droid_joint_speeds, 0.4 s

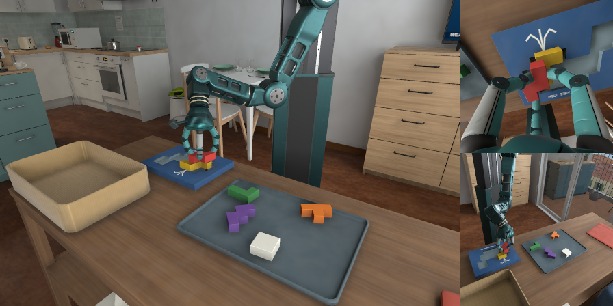R joints 68 19 93 39 -100 108, 296 -372 76, 0 -7 -100, -97 -24 1, 47, tips 0 -13 151, 24 14 154, -48 27 153. Torso joints 695. Base. Camera 1151 -173 475, -90 -10 -42, -10 99 -2

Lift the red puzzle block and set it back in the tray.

[-0.01, 0.00, -0.04, -0.02, 0.03, -0.01, 0.78, 0.000, 0.000, 0.000, 0.000, 0.000, 0.000, 0.000, 0.000, 0.000, 0.000, 0.000, 0.000, 0.000]
